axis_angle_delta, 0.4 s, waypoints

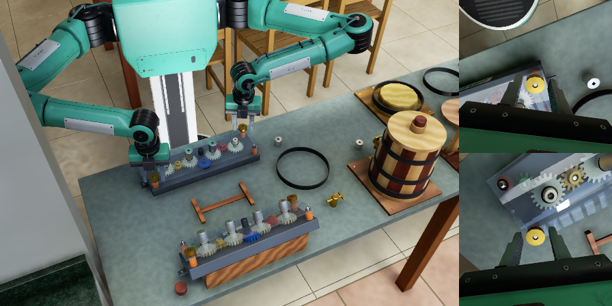R 536 -118 74, 1 0 -100, 14 99 0, 43. L 381 193 73, -1 0 -100, 31 95 0, 43. Base. Camera 1423 -74 1092, -67 14 -73, 21 98 -1

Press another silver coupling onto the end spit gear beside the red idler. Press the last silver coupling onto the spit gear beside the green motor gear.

right position: 0.0 0.0 0.0; rotation: 0.00 0.00 1.00 44.9
left position: 0.0 0.0 0.1; rotation: 0.00 0.00 1.00 40.8
base: 0.0 0.0 0.0
